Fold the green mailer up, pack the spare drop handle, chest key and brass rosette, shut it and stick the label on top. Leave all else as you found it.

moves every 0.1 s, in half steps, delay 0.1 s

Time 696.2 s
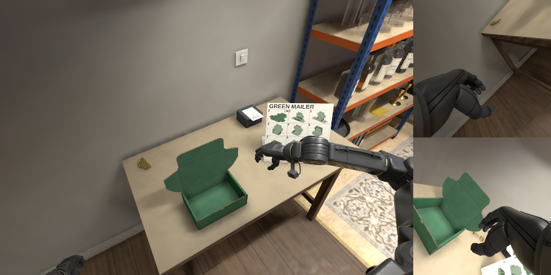C543 R535653374481597518428474565034t512516604i517563605m503563605r489563602l477565592e633636340 L372704307500600500536500407034t512484604i517437605m503437605r489437602l477435592e422639228

L504494501
hold
hold
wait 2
B505499496
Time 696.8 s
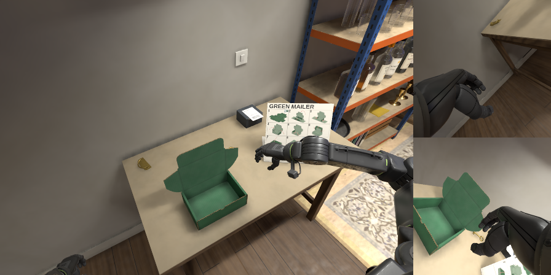C543 R535653374481597518428474565034t512516604i517563605m503563605r489563602l477565592e633636340 L372704308500600500536500407034t512484604i517437605m503437605r489437602l477435592e422639229

B513498490
B523497483
B532495477
L500500504 B539494471
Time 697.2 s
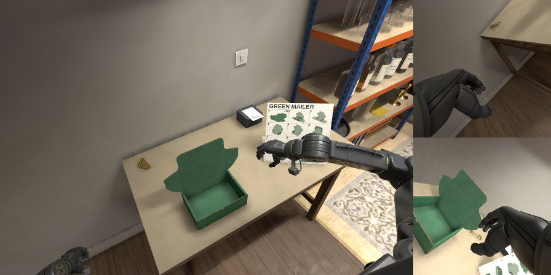C543 R537653379482597519430474567034t512516604i517563605m503563605r489563602l477565592e633636343 L372703317500600500533500406034t512484604i517437605m503437605r489437602l477435592e420639238

B545493466
B551492462
B554491459
B556490458
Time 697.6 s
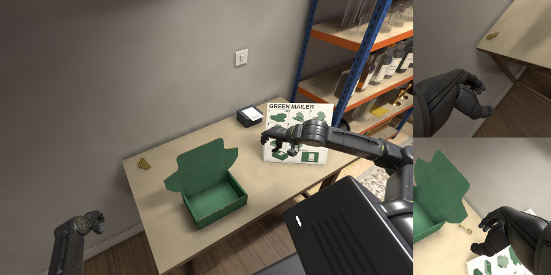C543 R545653398484597520437474573034t512516604i517563605m503563605r489563602l477565592e638636352 L375704353500600500524500403034t512484604i517437605m503437605r489437602l477435592e415639269

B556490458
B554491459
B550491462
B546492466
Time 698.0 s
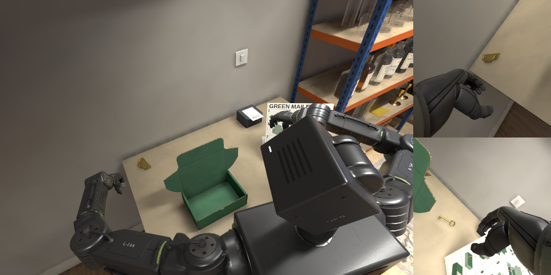C543 R559653422486597522446474581034t512516604i517563605m503563605r489563602l477565592e645636364 L384704398500600499511499401034t512484604i517437605m503437605r489437602l477435592e413639308

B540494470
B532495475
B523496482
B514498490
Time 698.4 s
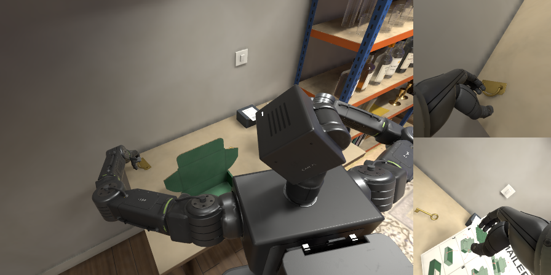C543 R570653437488597523454474585034t512516604i517563605m503563605r489563602l477565592e651635371 L394704429500600499502499400034t512484604i517437605m503437605r489437602l477435592e415639337

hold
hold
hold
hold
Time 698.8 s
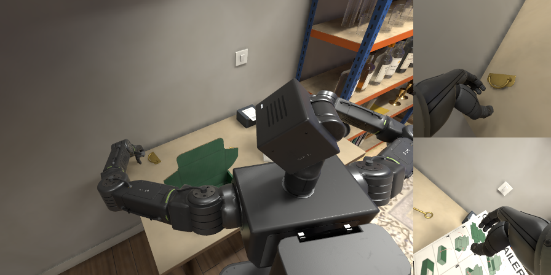C543 R573653439489597523456474586034t512516604i517563605m503563605r489563602l477565592e652635373 L396704435500600500501500400034t512484604i517437605m503437605r489437602l477435592e415639343

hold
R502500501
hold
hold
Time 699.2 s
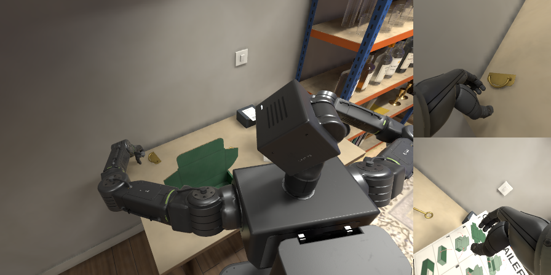C543 R573653440489597523456474586034t512516604i517563605m503563605r489563602l477565592e652636373 L396704435500600499501499400034t512484604i517437605m503437605r489437602l477435592e416639343

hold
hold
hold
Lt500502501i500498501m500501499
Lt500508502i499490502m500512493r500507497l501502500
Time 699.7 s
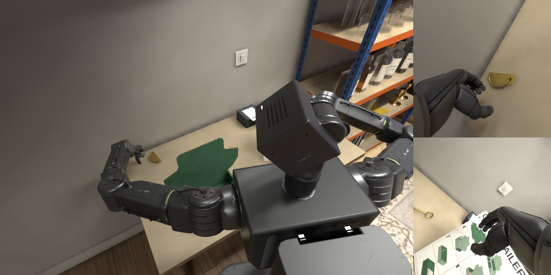C543 R573653439489597523456474586034t512516604i517563605m503563605r489563602l477565592e652636373 L396704435500600500501500400034t512484604i517437605m503437605r489437602l477435592e415639343

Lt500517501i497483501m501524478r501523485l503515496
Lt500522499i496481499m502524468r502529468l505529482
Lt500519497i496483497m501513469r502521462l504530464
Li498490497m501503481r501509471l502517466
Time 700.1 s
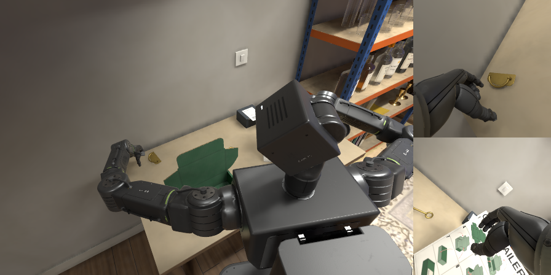C543 R573653439489597523456474586034t512516604i517563605m503563605r489563602l477565592e652636373 L396704435500600500501500400046t512499606i515421607m504459585r490458588l480451587e415639343

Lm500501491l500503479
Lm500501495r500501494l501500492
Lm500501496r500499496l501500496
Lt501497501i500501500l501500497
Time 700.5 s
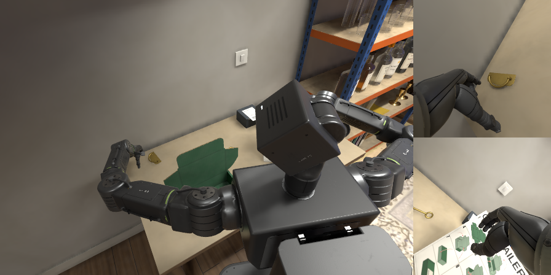C543 R573653439489597523456474586034t512516604i517563605m503563605r489563602l477565592e652636373 L396704435500600500501500400059t512510603i513414605m505463565r491467559l482467553e415639343

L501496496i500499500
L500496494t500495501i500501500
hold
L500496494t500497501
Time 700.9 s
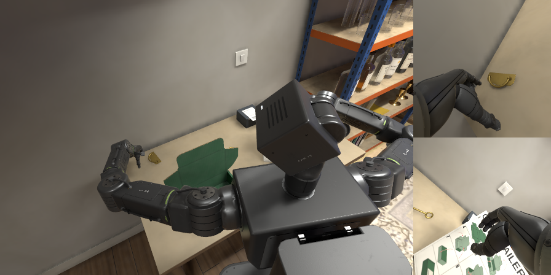C543 R573653439489597523456474586034t512516604i517563605m503563605r489563602l477565592e652636373 L396704435500600500501500400055t513508604i513416605m505464562r491466556l482467550e415639343

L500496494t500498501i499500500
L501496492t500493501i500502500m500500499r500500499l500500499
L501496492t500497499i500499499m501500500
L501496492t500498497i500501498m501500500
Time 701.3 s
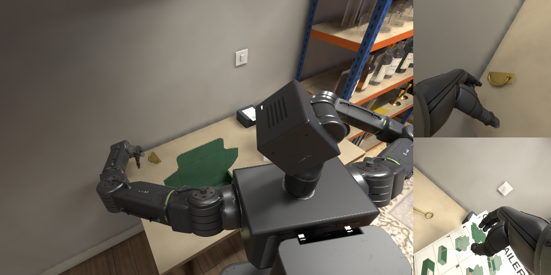C543 R573653439489597523456474586034t512516604i517563605m503563605r489563602l477565592e652636373 L396704434500600500501500400050t513504605i512419606m505463562r491466556l482467550e415639342

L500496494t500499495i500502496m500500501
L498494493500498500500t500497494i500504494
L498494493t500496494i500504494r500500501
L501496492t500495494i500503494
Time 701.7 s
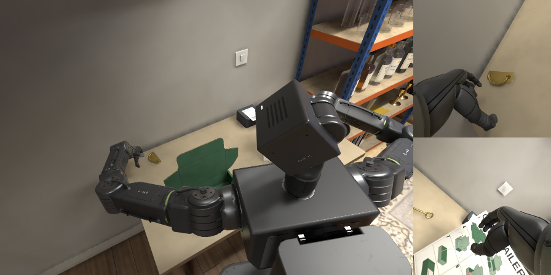C543 R573653439489597523456474586034t512516604i517563605m503563605r489563602l477565592e652636373 L396704433500600500501500400043t513499601i513423603m505464563r492466555l482467550e415638341

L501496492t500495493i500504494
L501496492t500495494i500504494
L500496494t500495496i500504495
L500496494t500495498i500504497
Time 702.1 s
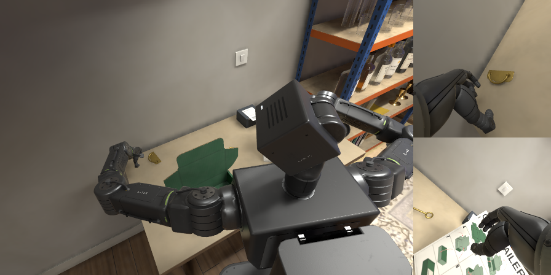C543 R573653439489597523456474586034t512516604i517563605m503563605r489563602l477565592e652636373 L395704432500600499502499400034t513493593i513428595m505464563r492466556l482467550e414638340

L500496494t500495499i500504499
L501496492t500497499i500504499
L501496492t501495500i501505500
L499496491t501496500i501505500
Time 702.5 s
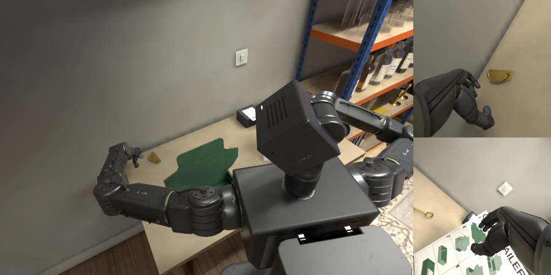C543 R573653439489597523456474586034t512516604i517563605m503563605r489563602l477565592e652636373 L395704431500600499502499400026t513487591i513433592m505464563r492466556l482467550e414638339

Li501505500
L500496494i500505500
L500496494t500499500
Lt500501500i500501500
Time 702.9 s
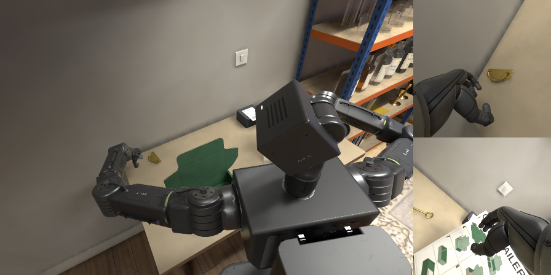C543 R573653439489597523456474586034t512516604i517563605m503563605r489563602l477565592e652636373 L395704430500600500502500400019t514483591i514440592m505464563r492466556l482467550e413638338

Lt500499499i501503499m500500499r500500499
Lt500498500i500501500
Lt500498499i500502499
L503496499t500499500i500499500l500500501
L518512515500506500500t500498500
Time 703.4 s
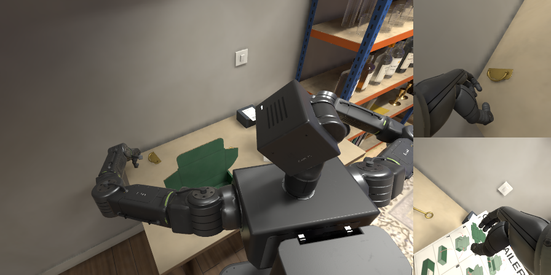C543 R573653439489597523456474586034t512516604i517563605m503563605r489563602l477565592e652636373 L395704430500600499502499400016t514482590i514442591m505463562r492466555l482467550e413638338

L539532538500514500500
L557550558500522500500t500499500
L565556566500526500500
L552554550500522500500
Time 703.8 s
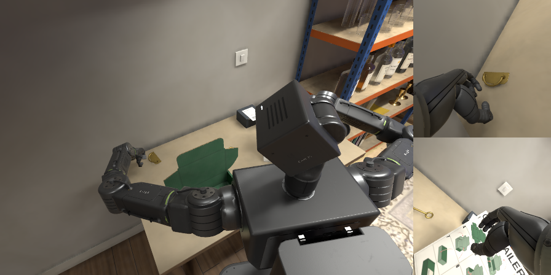C543 R573653439489597523456474586034t512516604i517563605m503563605r489563602l477565592e652636373 L400709435500600499495499400015t514480590i514441591m505464562r492466555l482467550e417641344

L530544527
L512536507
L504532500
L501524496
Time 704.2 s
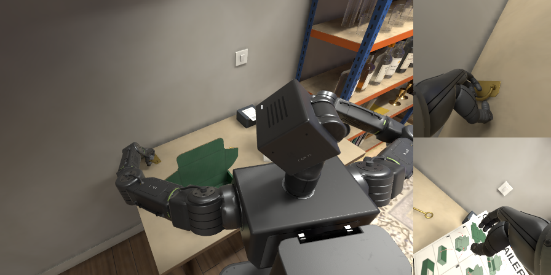C543 R573653440489597523456474586034t512516604i517563605m503563605r489563602l477565592e652636373 L406718442501600499485499401015t514480590i514441591m505463562r492466555l482467550e423648353

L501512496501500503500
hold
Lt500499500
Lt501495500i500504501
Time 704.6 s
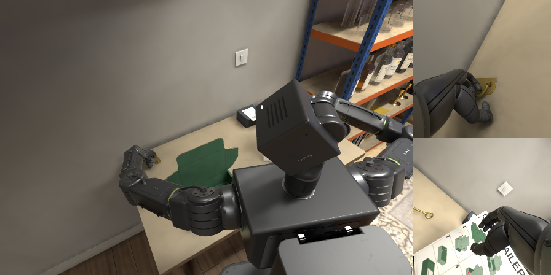C543 R573653439489597523456474586034t512516604i517563605m503563605r489563602l477565592e652636373 L406721442500600499485499401015t514480590i514441591m505463562r492466555l482467550e425650354

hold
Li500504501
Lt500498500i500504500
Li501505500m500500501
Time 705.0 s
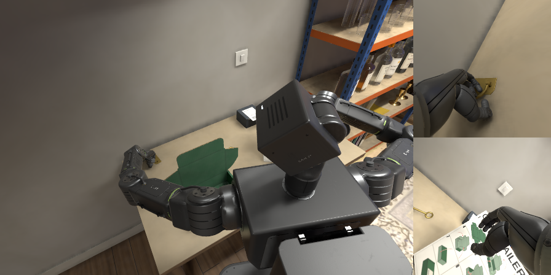C543 R573653439489597523456474586034t512516604i517563605m503563605r489563602l477565592e652636373 L406721442500600500485500401009t515476590i515445591m505464562r492466555l482467550e425650354

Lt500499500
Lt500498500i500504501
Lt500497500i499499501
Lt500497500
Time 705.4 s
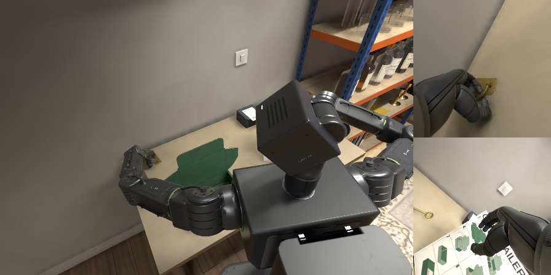C543 R573653439489597523456474586034t512516604i517563605m503563605r489563602l477565592e652636373 L406721442500600500485499401004t515474590i515450591m505464563r492466555l482467550e425650354

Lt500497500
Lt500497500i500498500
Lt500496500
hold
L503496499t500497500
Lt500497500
